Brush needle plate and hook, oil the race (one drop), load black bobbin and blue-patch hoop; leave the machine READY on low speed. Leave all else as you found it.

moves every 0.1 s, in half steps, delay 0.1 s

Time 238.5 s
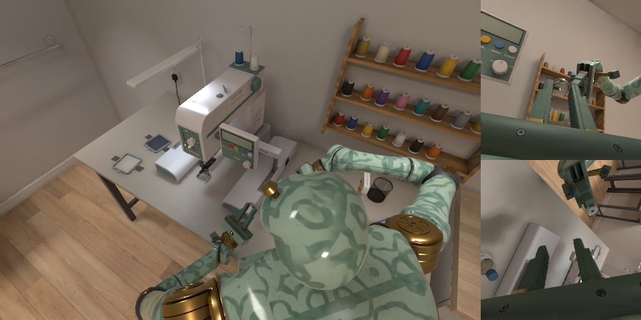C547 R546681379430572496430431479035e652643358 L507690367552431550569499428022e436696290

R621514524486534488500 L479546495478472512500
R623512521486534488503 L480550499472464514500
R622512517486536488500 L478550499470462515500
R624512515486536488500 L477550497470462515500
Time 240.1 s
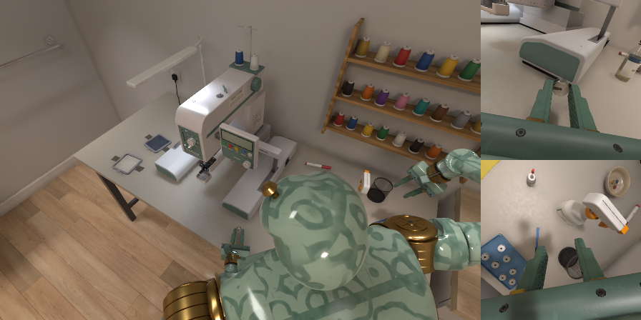C547 R655692382471594517449470581038e669614306 L496744371513523596599500487022e452705262

R597564489484540486500e502506524 L500522502464500506500
R583578489486538486500e503514532 L500516500462502506500
R569588487486536486500 L502512500462502504500
R559594487486536486500 L502508500462502504500
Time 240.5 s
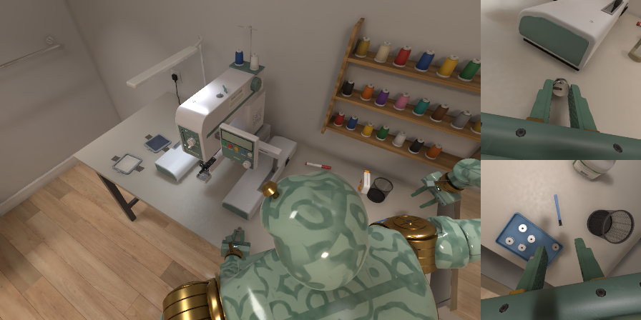C547 R676711379487598511476486596038e670617313 L496748371512552585599500487022e446703269

R552600486486536488500 L502504500462502506500
R547602487486534488500 L502502500464500506500
R544600485486532488500 L502500500464500504500
R538586486490528489500 L502500500462500504500
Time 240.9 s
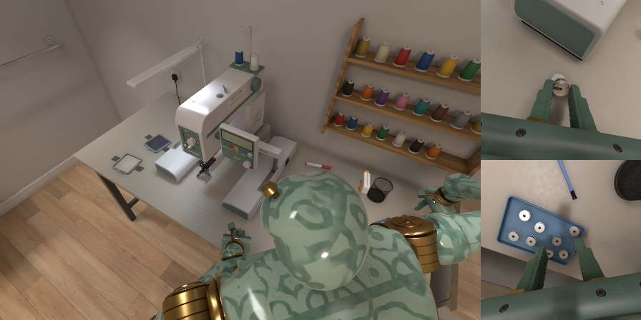C547 R686730376496600504498496600038e669626325 L496748372509571570599500486022e443702279

R529566491493522491500 L502500500462500504500
R516540496495514495500 L502498500466500503500
R504516497 L500498500470502505500e522504535
R500504498 L500500500480502503500
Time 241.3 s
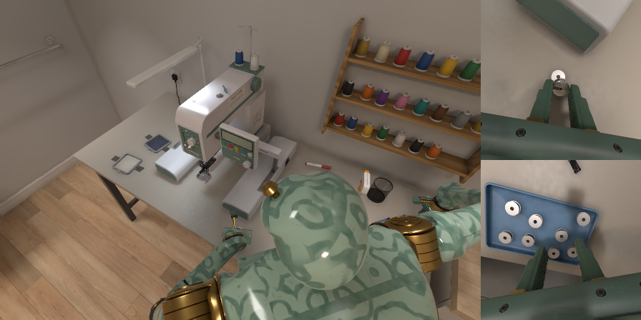C547 R690739375500600500509500600038e668632330 L496748372507586550599500486022e447702289

L500500500492500501500
hold
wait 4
R498498500
hold
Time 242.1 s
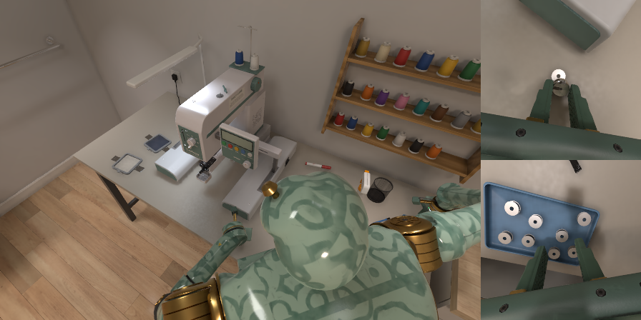C547 R690740375500600500509500600038e668632330 L496748372507588547599500486022e448702290

hold
R500500500
hold
R500508500500500500494 L500490498
R500524500 L499474496
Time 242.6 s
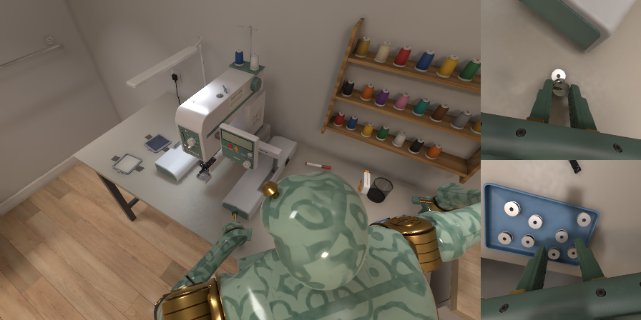C547 R690740375500600500509500600032e668633331 L496747372507588547599500486022e448702290

R500534500500500500496 L499462494
R502536500 L497456494
R502532500 L497456492
R500526500 L499460494
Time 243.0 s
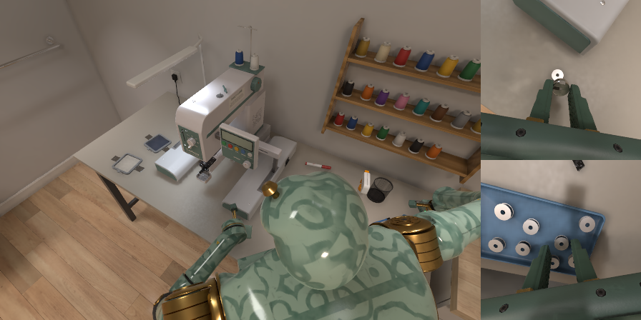C547 R690748375500600500509500600028e666638335 L496738370507588547599500486022e447702290

R500518500 L499472496
hold
hold
hold
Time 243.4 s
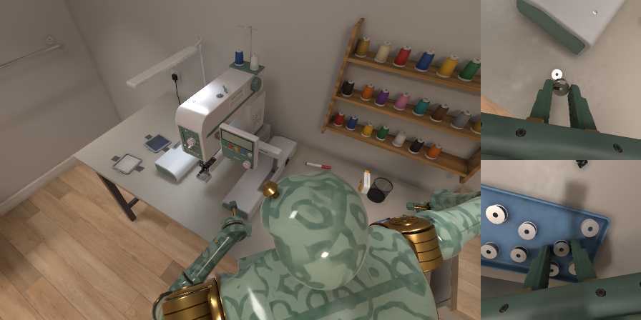C547 R690750375500600500509500600028e666640336 L496734370507588547599500486022e447702291

R500498500500500500486
hold
hold
hold
R498496500500500500493
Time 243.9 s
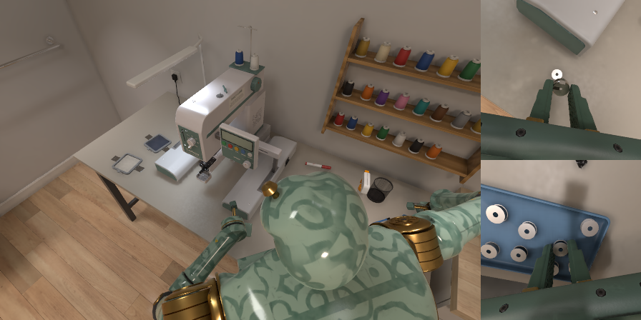C547 R690750375500600500509500600019e666640336 L496734370507588547599500486022e447702291

R498490500500500500504
R500484498
R500484498
R500488498
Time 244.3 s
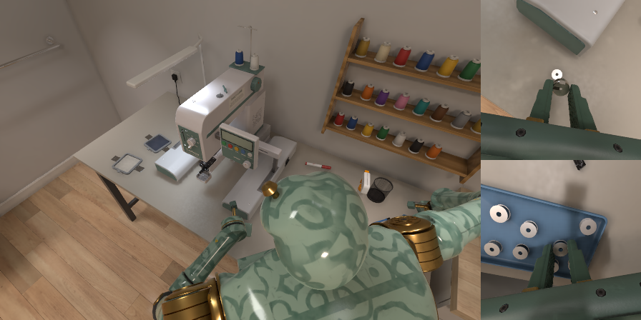C547 R690747375500600500509500600019e666638334 L496734370507588547599500486022e447702291

hold
hold
hold
R500474500
R500446500500498500500
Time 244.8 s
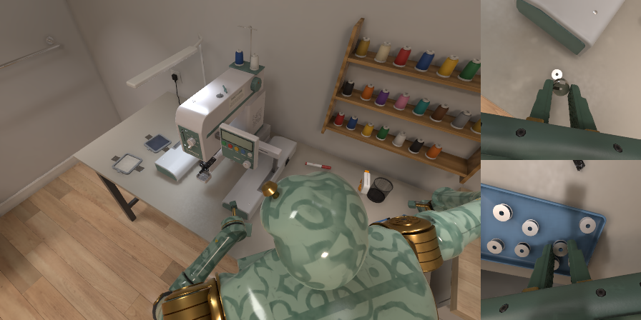C547 R690745375500600500509500600019e667636333 L496734370507588547599500486022e447702291

R490420502503490504500
R475402506503482508500
R459392508506472511500e510446444
R445390513506462515500e507460440
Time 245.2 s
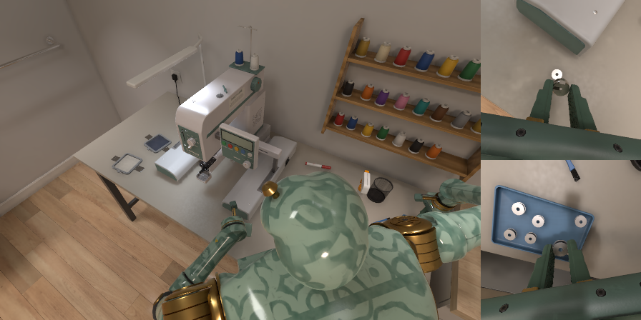C547 R686728376497600502499498600019e669624322 L496734370507588547599500486022e447702291

R437390512507456519500e502464449
R433394510509454519500e499468458
R421402510509452519500e499478466
R408410510509452521500e500492474
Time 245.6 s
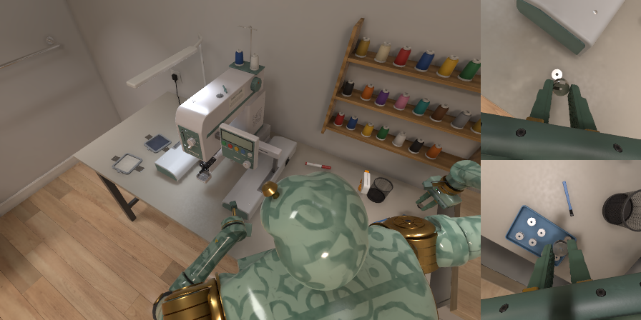C547 R672704379483598505467489594019e670617312 L496734370507588547599500486022e447702291

R398426510507452521500
R386442508507450521500 L500498500502500500500
R380460507509454521500 L500498502514498498500
R375472505509456519500 L498496502528498496500
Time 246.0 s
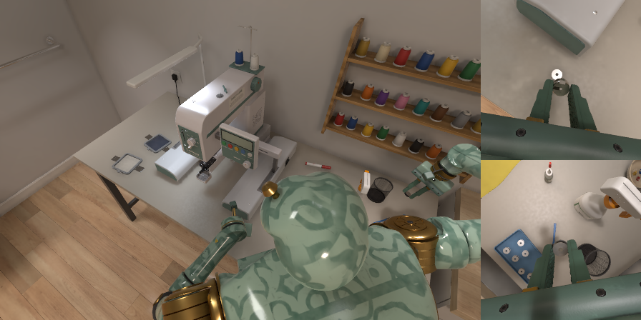C547 R649690381468595502438477575019e670617311 L496734370507587549599500486022e446702289

R371482504507458519500 L498492500543500493500
R371488502507458519500 L498488502557500491500
R373488502507458517500 L498486502563498490500
R377488503509460517500 L500484500563498490500
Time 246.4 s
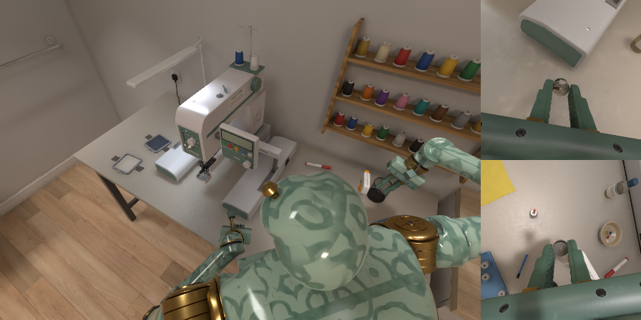C547 R621686382456590495422464551019e670622320 L495733371510565576599500487022e440700276

R391490501506466515500 L499484496558500493500
R407492498506472513500 L499486496550500494500
R413492497506472513500 L497486494547498493500
R417492497506474513500 L497484492545498493500e534508458
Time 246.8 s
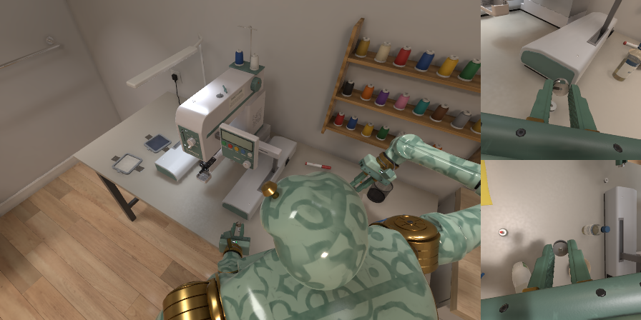C547 R596684382448585487416452525019e667629333 L495729370513524596599500487022e445702262

R418492494504474512500 L498480488546500495500e508502489
R412492493506472511500 L500460488547502493500e487496510
R398492492506470513500 L505424483553508490500
R391490491506468513500e451538578 L515406481554520485500
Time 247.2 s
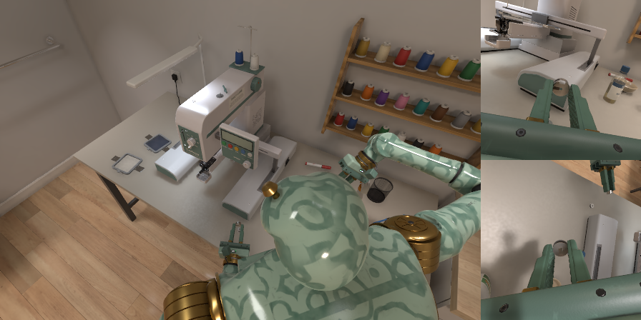C547 R576683381445580478417444504019e661638347 L496720367516488598599499484022e444701262

R391490489506466513500e444532580 L527410492550534480500
R391490487506468515500e433532577 L533418501543544479500
R390492485506468515500e426536572 L533424507540548482500
R392492484508468513500e419536567 L535426507538548482500
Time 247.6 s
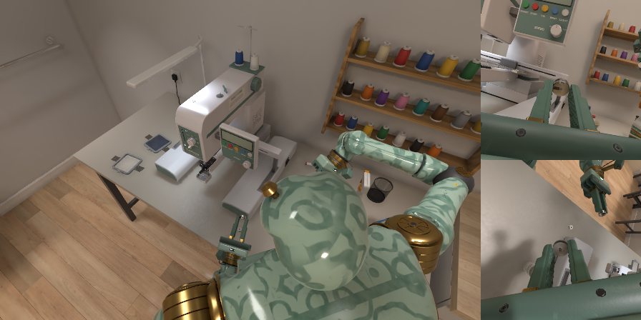C547 R554681379444576468424437484019e646645364 L501704367535457583591495459022e436698276

R394490484508470513500 L533428505537548480500
R394490484506470515500 L529436502534544483500
R396492484506468515500 L522452501524534488500
R409494486506472511500 L512468502515520492500
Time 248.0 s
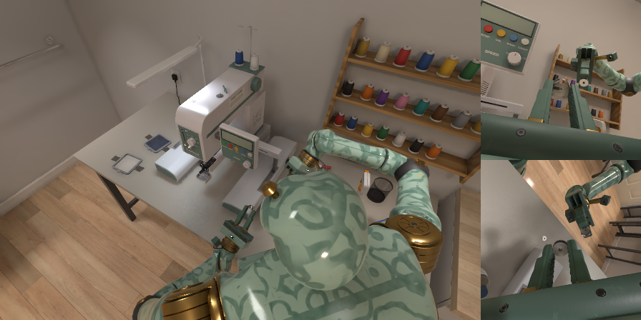C547 R530679376445573458437431463019e625651377 L508690368551433554571498430022e436696291

R429494489504480510500 L504486499508510497500
R456496493503488506500 L502496500
R483498497
hold
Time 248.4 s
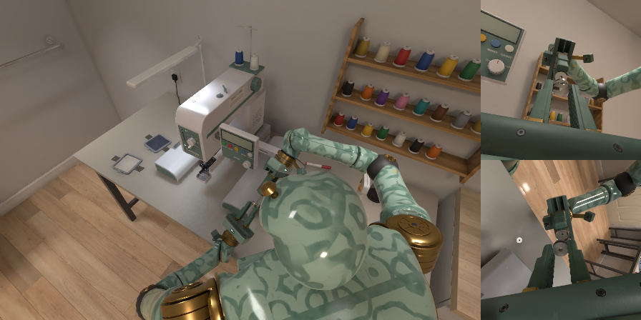C547 R517678374448571453447430453019e613653381 L509687368553430547566500425022e436696294

hold
L500498498
hold
hold
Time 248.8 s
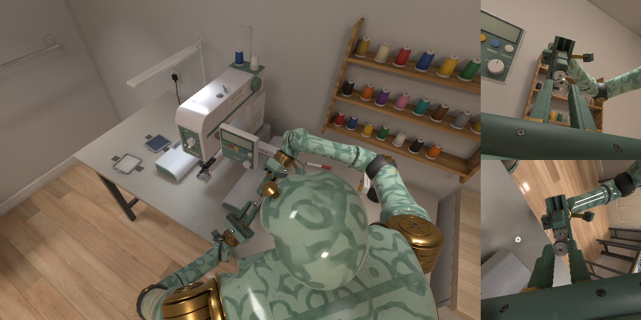C547 R517678374448571453447430453019e614653381 L509687368553430547566500425022e436695294

hold
hold
R502500500
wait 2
R495506493495494497500
R490512487491486491500
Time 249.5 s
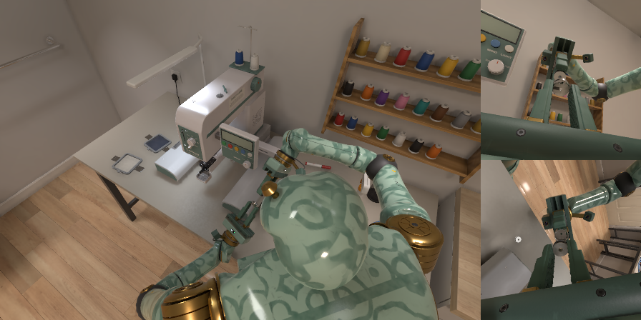C547 R517679373449571451447429453019e613653381 L509687368553430547566500425022e436695294

R485516484488484490500
R485518484488486490500
R488514488
R493510491500496498500
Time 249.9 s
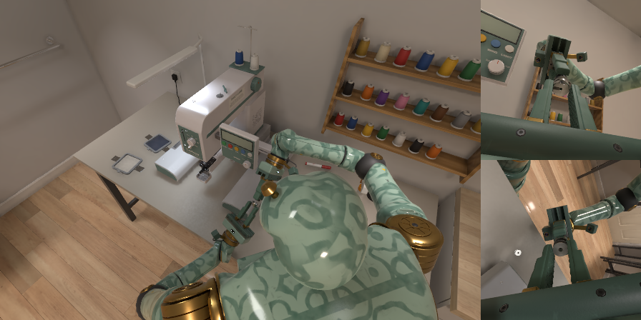C547 R514683370459570441447429453019e605653383 L509687368553430547566500425022e436696294

hold
R500500498500500500500
hold
R500500500
hold
R498502498
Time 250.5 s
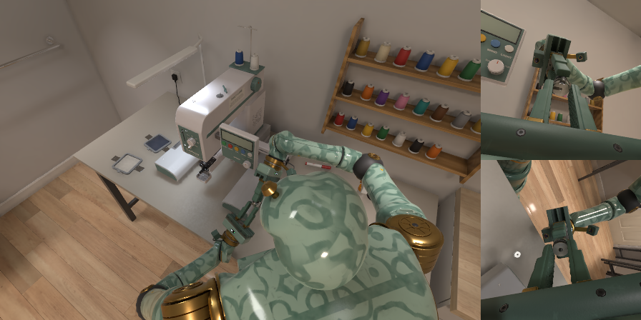C547 R513683370460570441447430453019e604654383 L509687368553430547566500425022e436695294

R495504497
R496502499
R498500500500502502500
R498500500505506503500
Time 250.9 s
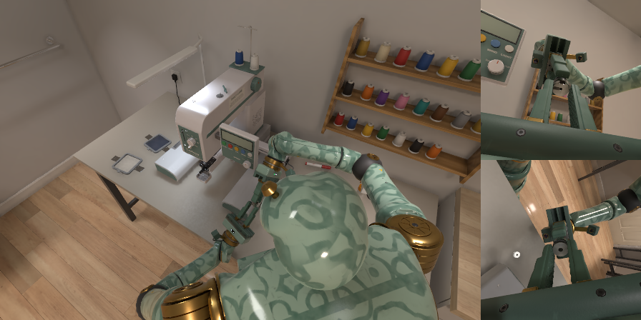C547 R512684370460570441447429453019e604654383 L509687368553430547566500425022e436695294

R500500498507510505500
R502500498507512507500
R500500498507510509500
R500500498507510507500
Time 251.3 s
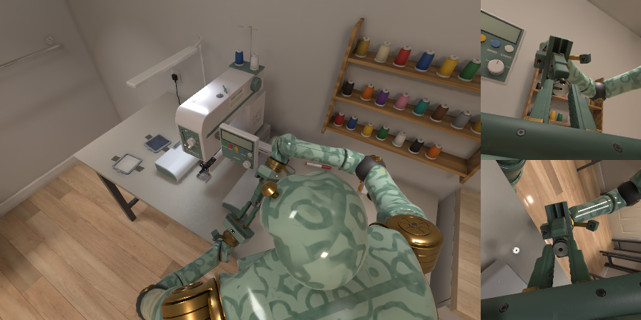C547 R512684369451571449447429453019e608656381 L509687368553430547566500425022e436695294

R500502498507508505500
R500500498505504503500
hold
hold
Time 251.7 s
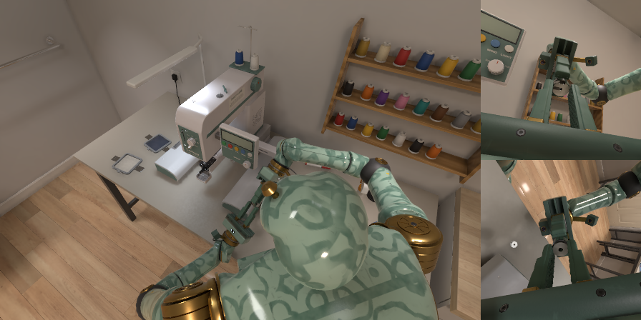C547 R512685369448571453447430453019e610657381 L509687368553430547566500425022e436695294

R500500498500500500510
R500500498500500500507
hold
hold
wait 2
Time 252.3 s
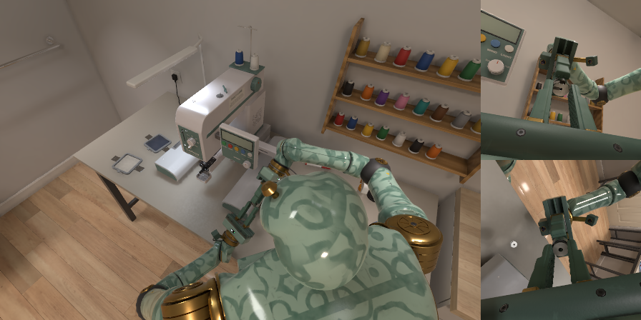C547 R512685369448571453447430453026e610657380 L509687368553430547566500425022e436695294

R502498500
R507492503
R511486504
hold
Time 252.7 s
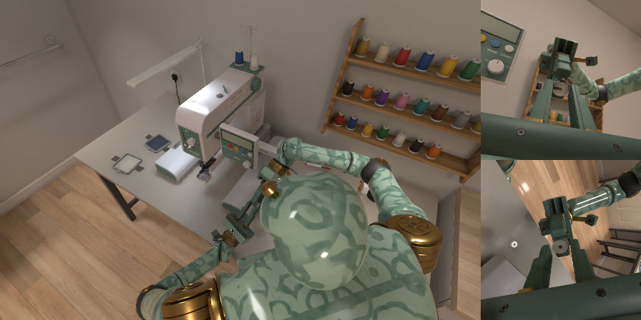C547 R513683370448571453447430453026e611656381 L509687368553430547566500425022e436695294

R502496500
R500498500500500500483
hold
hold
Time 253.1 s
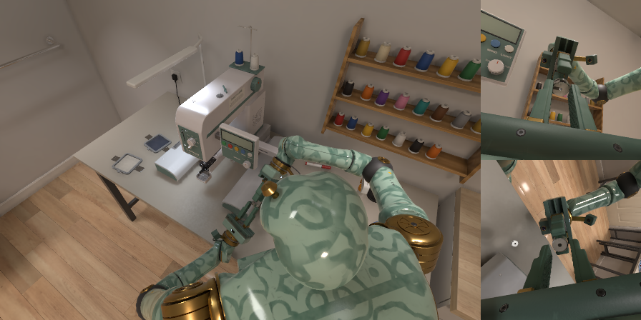C547 R514683370448571453447430453009e612656381 L509687368553430547566500425022e436695294

hold
R500500498
R497502496
R497504496
R497506496
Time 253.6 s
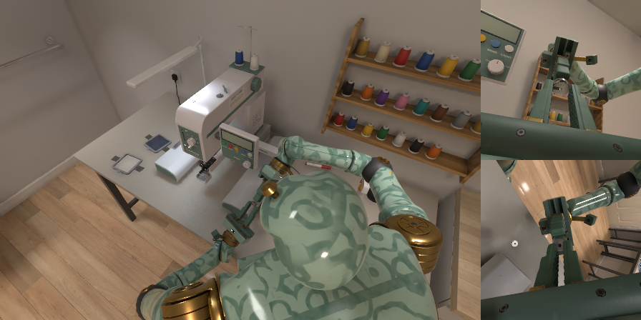C547 R513683370448571453447430453009e611656381 L509687368553430547566500425022e436695294

R495506495
R495504495
R497502496500500500514
R507490505
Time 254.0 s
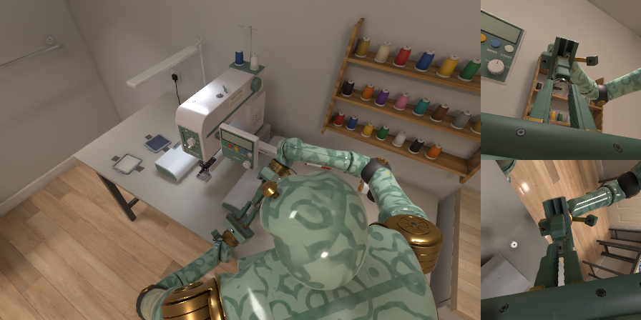C547 R512684369448571453447429453023e611657380 L509687368553430547566500425022e436695294

R518476513500500500514
R521470519
R519474517
R511486508
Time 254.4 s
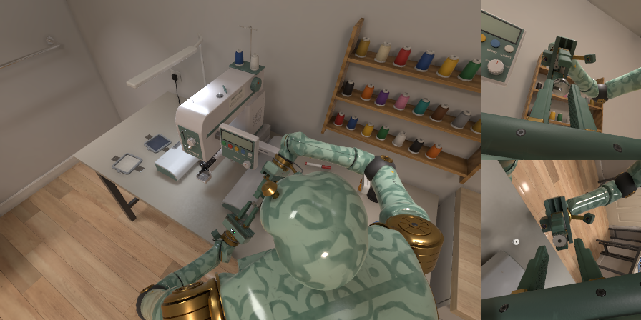C547 R517679373447571453447429453036e614653381 L509687368553430547566500425022e436695294

R504496501
hold
hold
B500501499
B500505497
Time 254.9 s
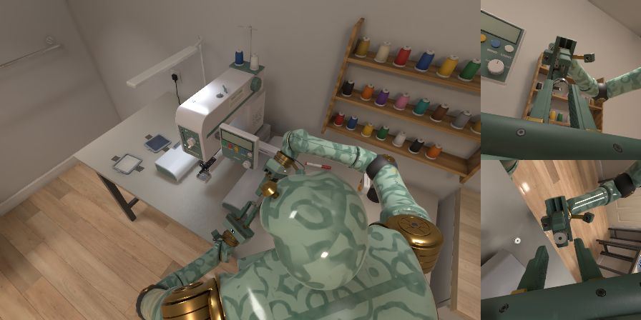C547 R517679373448571453447429453036e614653381 L509687368553430547566500425022e436695294

B501510494
B501515490
B502520486
B502525483
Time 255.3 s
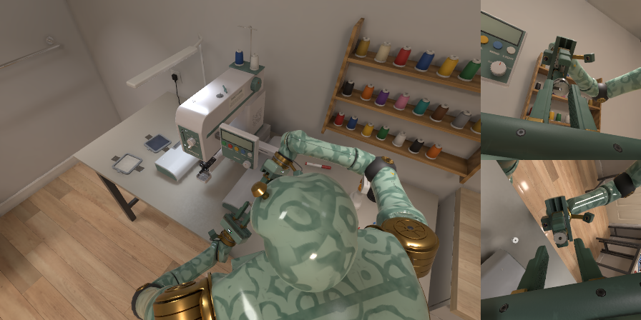C547 R513679372446571455445429455036e611653377 L505687368555430545564500423022e430696295

B503529480
R498498498 B503534477
B504538474
B504542471
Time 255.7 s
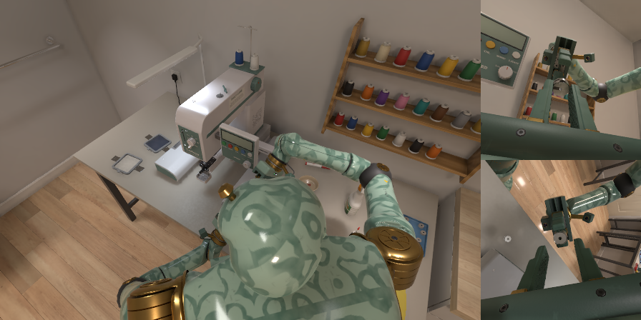C547 R505678371443571458443429459036e603653369 L498687367558430542558500419022e417695300

B504545468
B505549466
B506552465
B506556462
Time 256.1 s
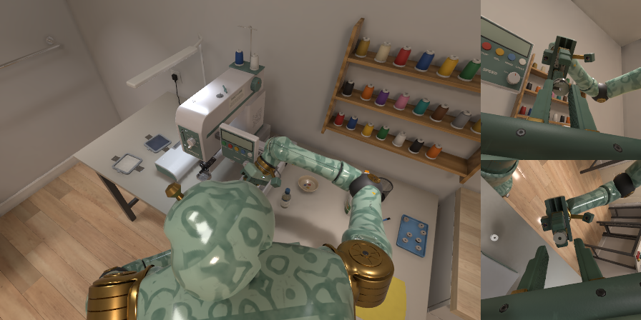C547 R492678370438571465438429466036e590653358 L484687367562430534548500413022e399695309

B506557461
B506559459
B507561458
B507563457
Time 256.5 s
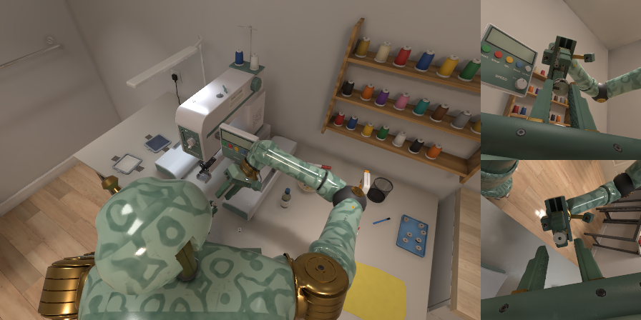C547 R480678371435571472435429473036e574653347 L471687369566430527538500408022e377695322

B507563457
B507563457
B507563457
B507563457
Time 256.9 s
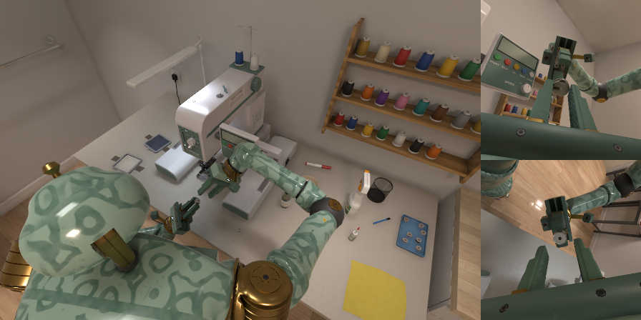C547 R464678374432571481432429482036e555653337 L455687373569430518526500403022e357695339

B507562457
L500500500 B507561458
B506560459
B506557461
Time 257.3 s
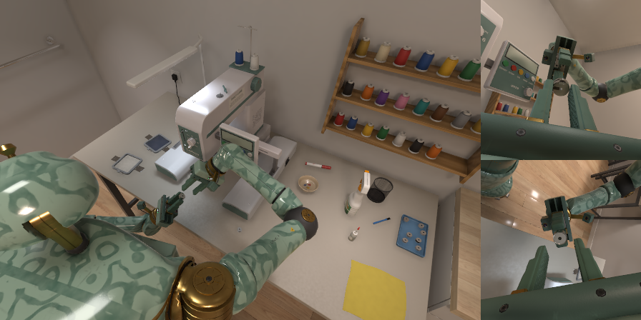C547 R450678378430571490430429491036e535653330 L441687379571430509513500401022e339695358

B506554463
B505552464
B505549467
B505545469
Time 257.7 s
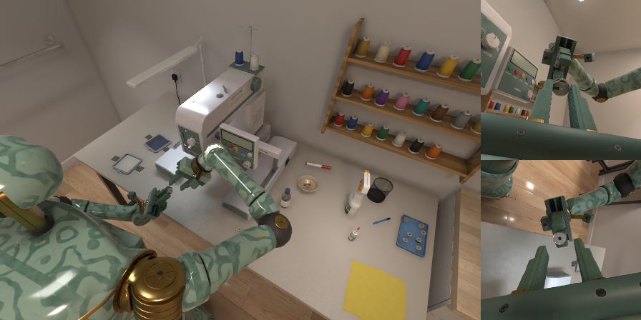C547 R438678384429571498429429499036e517653327 L430687385571430501502500400022e326696376

B504541472
B503537474
B503533477
B503529481
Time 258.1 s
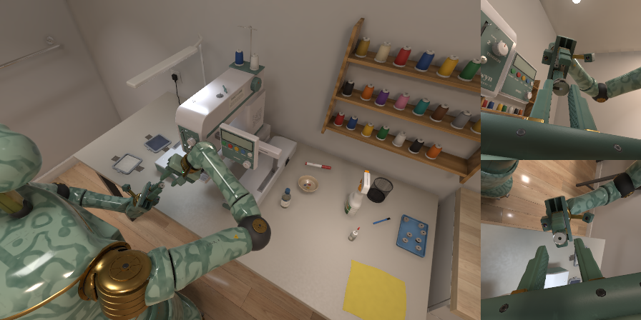C547 R430678389430571504429429505036e505653325 L421687391571430495493500400022e318695390

B502524484
B501519487
B501514490
B501509493
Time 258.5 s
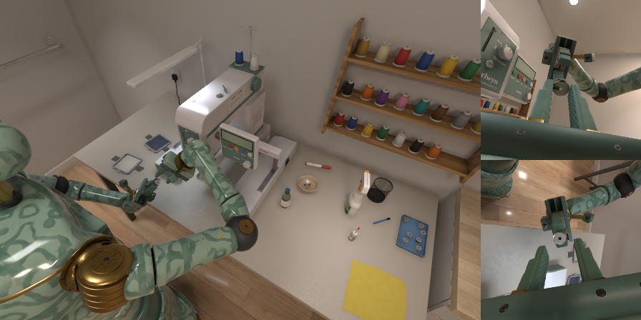C547 R426678391430571507430429508036e498653325 L418687394571430492489500401022e314695398

B501504497
hold
hold
hold
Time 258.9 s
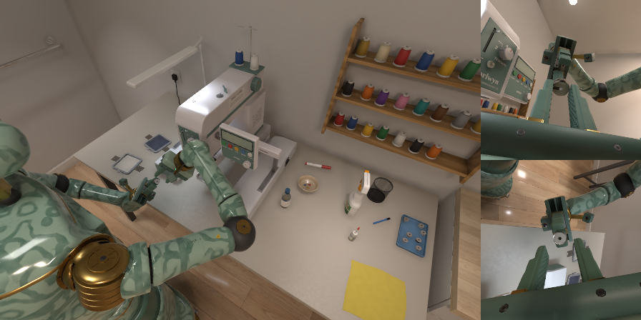C547 R426678392430571507430429508036e497653325 L418687394571430492489500401022e314695399

hold
hold
hold
R513510508512498498503 L511510508499490506500
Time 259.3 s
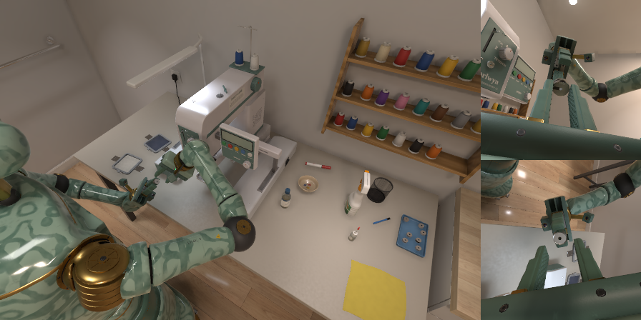C547 R426679392430571508429429507036e497653325 L418687395571430493490500401022e314696399

R528522522526498498511 L525524520496478513500
R546534535540496498500 L537536531493466517500
R559544543554494498508 L544542536491460522500
R566548548562494496500 L545546540492458526500
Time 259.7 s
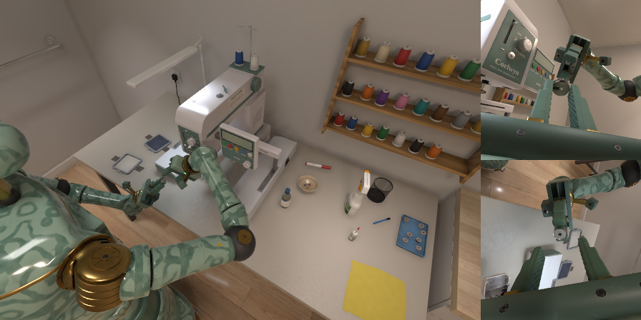C547 R437687400430566528429433480055e497661318 L427695402579441516516495401022e316700393

R571550552564494492504 L545546542492456526500
R571550554563496488500 L543546542492456524500
R567548550559498489500 L538544539492458524500
R541530528537500492500 L524528523494474515500e527510478
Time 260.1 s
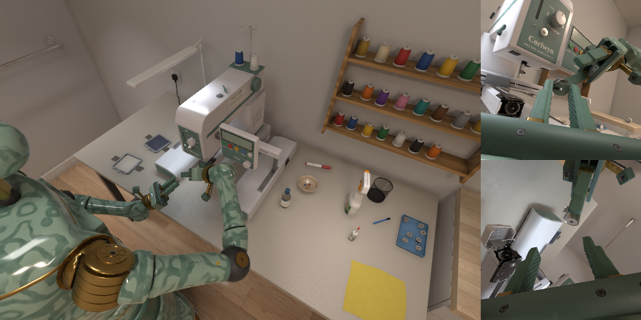C547 R452698411433553552426453452059e492675311 L435705410579456543546496411022e323705381

R513510508 L507510505e511494519
Le506486536
R507504509508502497500 L505506505499494504500e510488527
R537524527531502489500 L521522521496478513500
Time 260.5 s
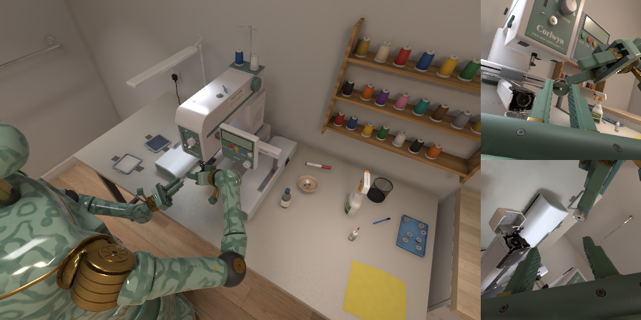C547 R453699412434551555425457450059e491677310 L436706411578458546549496413022e326703386

R563542543550502482500 L535536533493466519500
R570546546555504479500 L536540537491462520500
R563542541552506482500 L532538538488462516500
R545532529538504486500 L528534536486466514500
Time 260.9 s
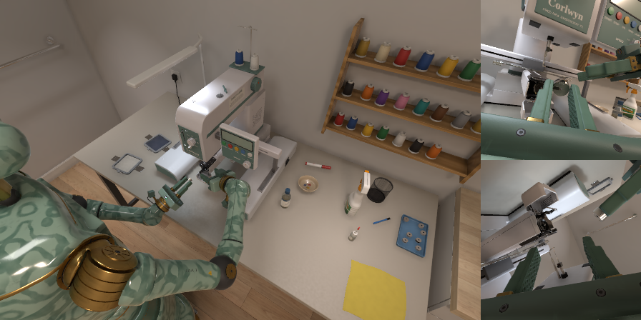C547 R467708421441535572421489440059e481687312 L443714419567470568571499429022e339706377

R529520520525504490500 L526530534486468512500
R514508510511502494500 L523526529487472510500
R502502502 L517518520491480507500
L507508509495490505500
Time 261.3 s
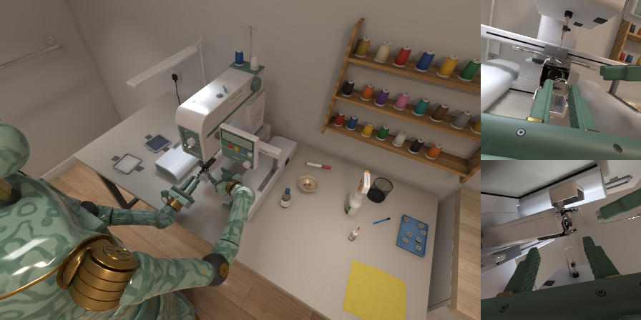C547 R471711424443529577420500440059e478689314 L448720425554481582584500445022e352704370

hold
hold
hold
L504492512502502502500
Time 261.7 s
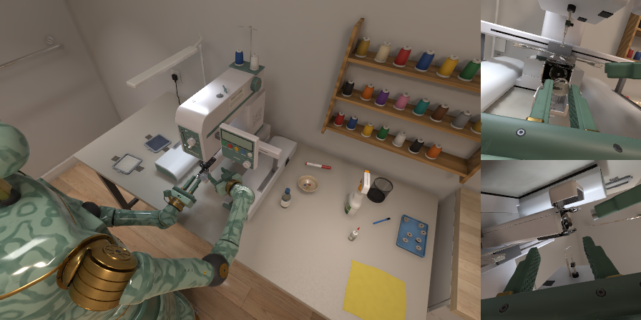C547 R471711424443530577420500440059e478689314 L449720425553483583584500446022e353704370

L508486525505502503500
L513490532
L519498531
L518502526
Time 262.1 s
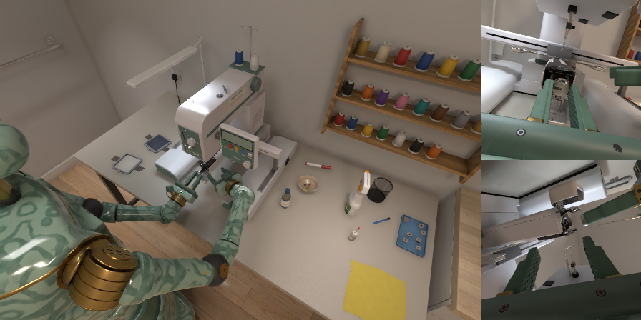C547 R471711424443530577420500440059e478689314 L452719432554482582584503446022e356701374

L513502518
L505500509
hold
L500498500
